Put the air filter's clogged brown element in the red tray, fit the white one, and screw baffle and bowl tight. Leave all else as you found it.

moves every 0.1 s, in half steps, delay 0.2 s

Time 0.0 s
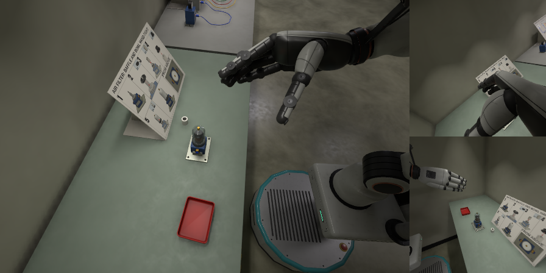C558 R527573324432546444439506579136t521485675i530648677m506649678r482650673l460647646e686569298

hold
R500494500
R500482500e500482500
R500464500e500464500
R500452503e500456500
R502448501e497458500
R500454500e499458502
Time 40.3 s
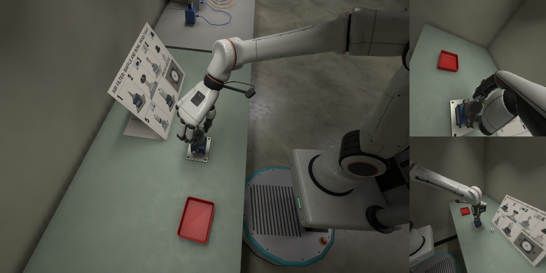C558 R497651348499600502431501428042t521535677i534598677m509599678r485561579l469559572e602548331

R500494500495404496500
R500494500497422495500
R500496500498464496500
R501498498498492496500
hold
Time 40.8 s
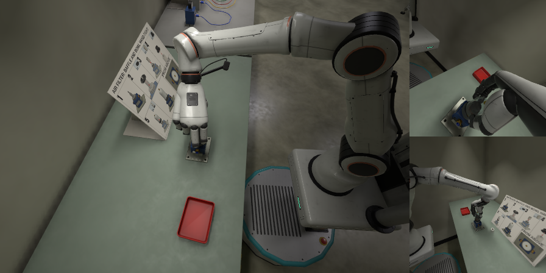C558 R497650348498600500510501400042t520535677i534598677m509599678r485561579l469559572e580559339

Rm499493498
R501492498t501515496i499495499m499491496
R503482500t502518495i499494499m499490496
R503470500t502519495i499492499m500489496
R502458501m500488497
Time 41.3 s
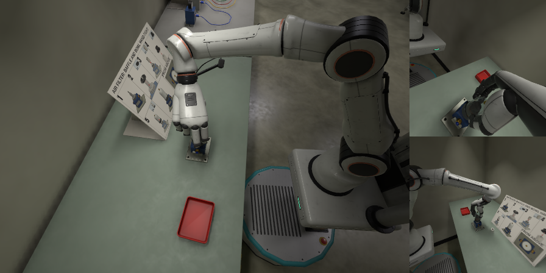C558 R497650348500600500513500401042t520535677i534598677m509599678r485561579l469559572e578560340

R502444501t501518496
R501434498
R496436492501506498500
R486456476501516498500
R476484460500530500500
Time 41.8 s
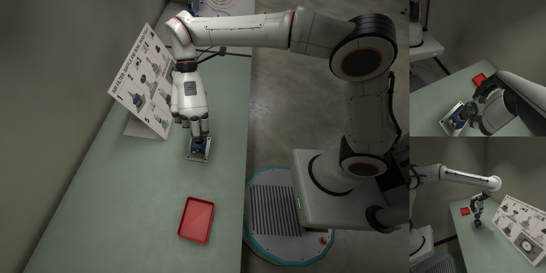C558 R497637348500600500513500401041t521536676i534598678m509599678r485561579l469559572e581558339

R468508445500548500500
R467524439500560500500
R471530445500566503500
R473534451501566506500
R474534456501566506500
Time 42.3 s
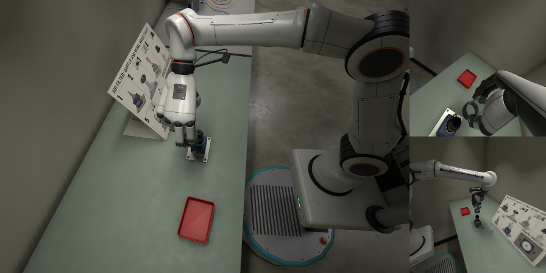C558 R490634337502600500478501402041t521536676i534598678m509599678r485561579l469559572e585554334

R476538457501568506500
R478542458501568506500
R481546461501566506500
R481550463503562505500
R484556469503554505500
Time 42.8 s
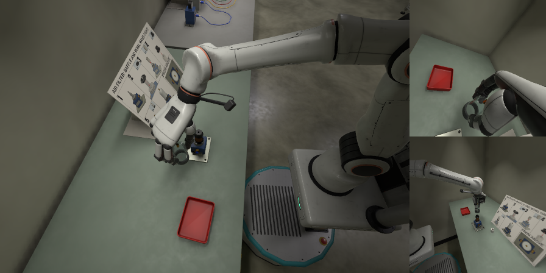C558 R482645325503600500425502434041t521536676i534598678m509599678r485561579l469559572e596549326

R488568474502548504500
R491568482502536504500
R498558490
R501540498
R504518501
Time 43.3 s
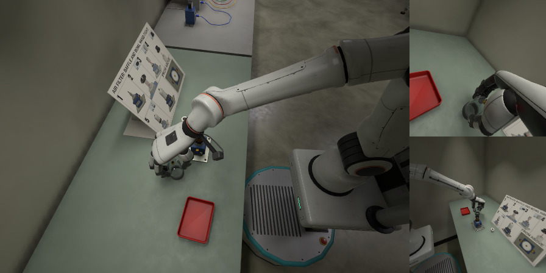C558 R477660318502600499403502474041t521536676i534598678m509599678r485561579l469559572e597548321

hold
hold
hold
Rt501510498i499496499m500494498
R502498501t500501500i500499500m500499500l500500501
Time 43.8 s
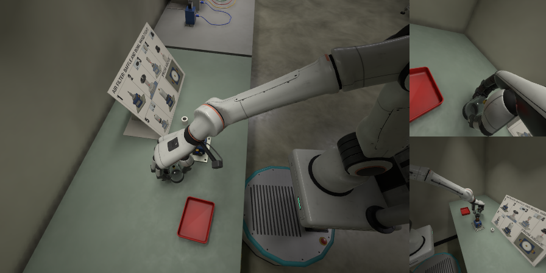C558 R477666317500600500403500478041t521536676i534597678m509599678r485561579l469559572e596549321

R502496501t500499500i500501500m500501500l500500501
Rt500499500i500502500m500502500l501500500
Rt500499500i500503500m500502500l501500500
Rt500498500i500503500m500503500
Rt500494500i500505500m500505500r500499502l500499502
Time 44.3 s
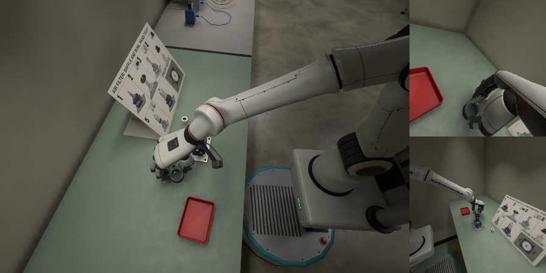C558 R477666317500600500403500478045t521533677i534599678m509601678r485561580l469559573e596549321

R503490500m500504500r500497508l501496505
R503472500t501497500r500498505l501498504
R502450501r501496506l501498508
R502436501r501497505
R502438501501510498500l501499505
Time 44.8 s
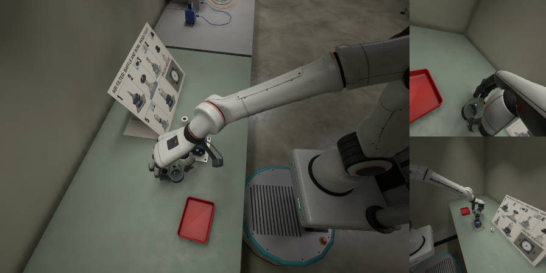C558 R477663317500600500403500478056t521528677i534605678m509606678r485559586l469556577e597548321

R503454503501524496500r500500503l501500503
R502470504501534493500r500501502
R502476507502538491500r500501502
R504478508502540491500r500501502
R507480511501544493500
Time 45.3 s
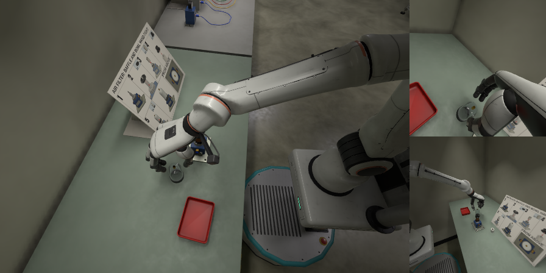C558 R477650317503600499400503497056t521528677i534605678m509606678r486556592l470555585e603546320

R507480514501552493500
R507480516500562490500
R508480519499570489500
R511482522498576490500
R513484521498578493500
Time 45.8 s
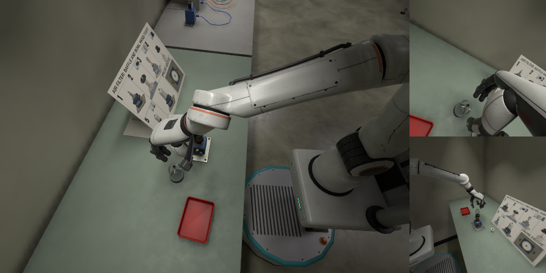C558 R479644320510599494411511545056t521528677i534605678m509606678r486557593l470555585e604546318

R513484521498578493500
R515488520498578493500
R516490521497580495500
R518492520497578495500
R518492520497578495500
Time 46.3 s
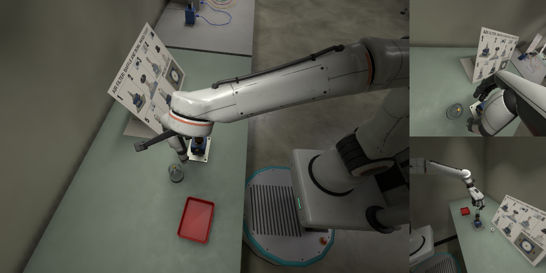C558 R482640326505598482466518592056t521528677i534605678m509606678r486557593l470555585e597548316

R516494518498578496500
R516494518500580497500
R517496517500580497500
R517496517501578496500
R517496517501580496500
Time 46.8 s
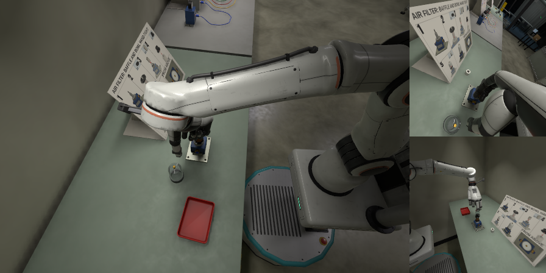C558 R485638331490598481538521590056t521528677i534605678m509606678r486557593l470555585e587552316

R514498517501578496500
R514498517502580494500
R516498518501580493500
R516500518499580492500
R515500520499580492500
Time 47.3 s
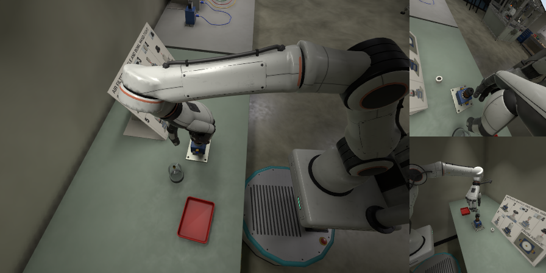C558 R489636336483598494590518539056t521528677i534605678m509606678r486557593l470555585e576559319

R515502520499578492500
R515502523498578490500
R515504526493578489500
R515508528493578489500
R517514530492576491500
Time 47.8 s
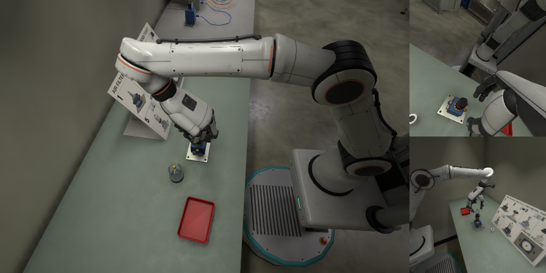C558 R492636341489599504596512473056t521528677i534605678m509606678r486557593l470555585e568565327

R518524528489572491500
R513536521489556494500
R507544511494526498500
R504538501
hold
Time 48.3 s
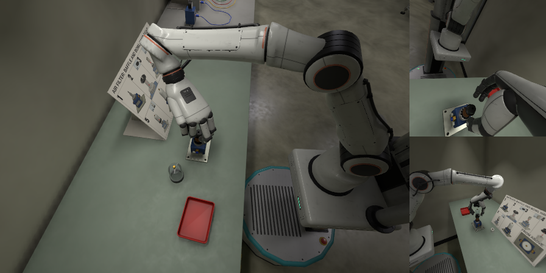C558 R497643348501600500557500418056t521528677i534605678m509606678r486557593l470555585e569566338

R503502500
hold
hold
Rt500506500i500495500m500493499
R503498500500496500500t500511500i500489500m500488499
R503498500500494500500t500512500i500488500m500487500
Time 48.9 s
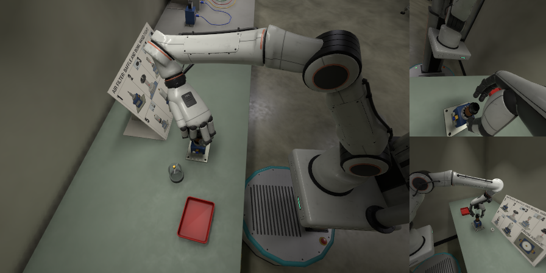C558 R497647348501600500557500418056t521528677i534605678m509606678r486557593l470555585e569566338

R501500498500494500500t500511500i500488500m500488500
R500500500500494500500t500510500i500488500m500489500
R502498501500494500500t500509500i500495500m500495500
R503498500500494500500t500504500i500496500m500499500
R503500500502494501500t500505498i499496499m500496498l500500499
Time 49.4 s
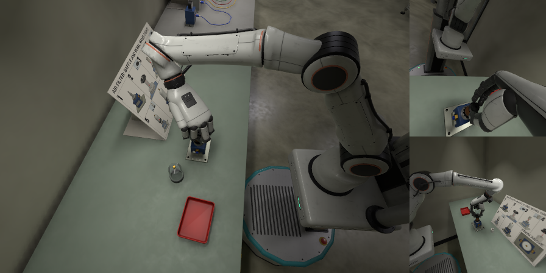C558 R497647348500600500561500420025t522542677i534590678m509589678r486557593l470555585e568567338

R503500500500484500500t501517494i498490497m500490496r499501497l500501497
R502498501500470500500t502526490i497486495m499486494r499500496l501500496
R502498501500450500500t502524492i498489496r500500496l501501496
R503500500502430501500i498488496m499485494r500500496l501501496
R501500498502416501500r500501496l501501496
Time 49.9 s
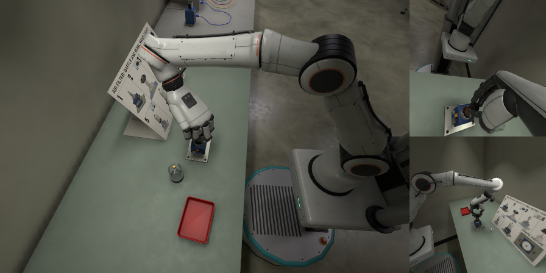C558 R497647348500600500569500428018t522546676i534585678m509587678r486557592l470556583e567568337

R502500501503408500500m500486494r500501496
R502500501503400500500t502522493r500501496l500501497
R502500501503398500500i498490496m500487494r500501496l500501497
R502500501503394500500t503521494i498490497r499501496l500501497
R502498501503392500500i498491497m500488495l500501497
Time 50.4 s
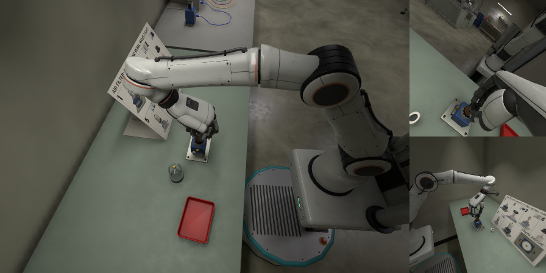C558 R497647348499600498600501503017t521547676i534584678m509587678r486558585l470557576e565567328

R503498503503392503500t503521493r499502498
R503500503503396503500t503520493
R502500504502396501500
R500500503502398501500t504520494i499493498r500502499
R503500503500400503500t504524493i499492498
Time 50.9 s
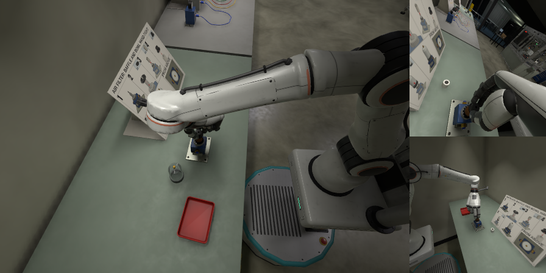C558 R497647348500600499550500587017t520545676i534583677m509586678r485560580l469559573e584554318

R503500503499404504500
R503500503497404503500
R503500503497406503500t504523493
R503502503497416503500t503522493i498493497
R504502501497434503500t503521494
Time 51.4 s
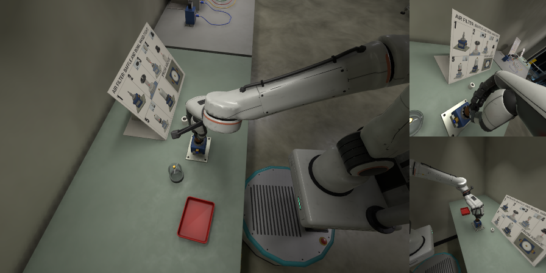C558 R497647348501600500457501590017t521545676i534583678m509586678r486561580l469559572e611545319

R503502500497446503500t502520494m499490495
R502502501497452503500m499489495
R502502501497458500500t503521493i498491497m499488495
R502502501497466500500t503522493
R502502501496468502500t503523493i498490497m500487495
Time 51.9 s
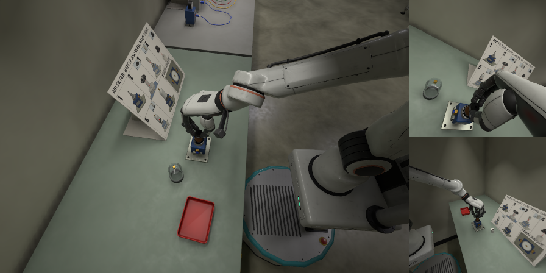C558 R497647348500600501411500546017t522546676i534584678m509586678r486561580l469559572e622544319

R502502501496468502500
R502502501496468499500
R501502498496466499500
R501502498496462499500t502521493i498490497m499488495
R501502498496460499500
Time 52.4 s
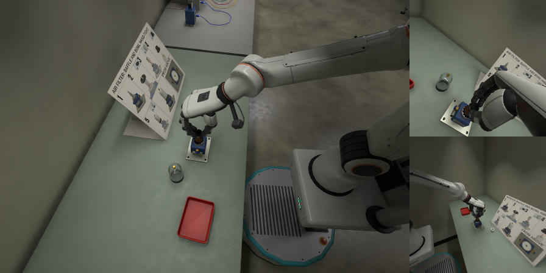C558 R497647348500600502402499518017t522546676i534584678m509586678r486561580l469559572e622544320

R501500498496454499500t501520494i498491497
R500500500496448499500
R500500500496442499500
R500500500497434497500
R500500500497424497500t502519494m500489495
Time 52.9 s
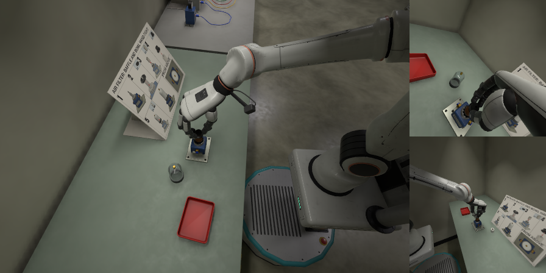C558 R497647348499600502404500473017t522546676i534584678m508586678r486561580l469559572e616544323

R500498500495416496500
R500498500495410496500t501519494
R500498500495404496500
R502498501495404496500
R502498501498408496500
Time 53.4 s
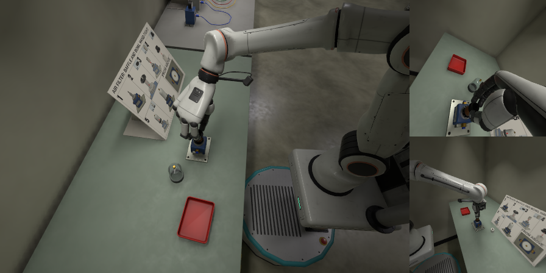C558 R497647348499600502441501419017t522546676i534584678m508586678r486561580l469559572e597549333

R500498500498424496500
R500498500499460494500
R500498500499490494500
hold
hold
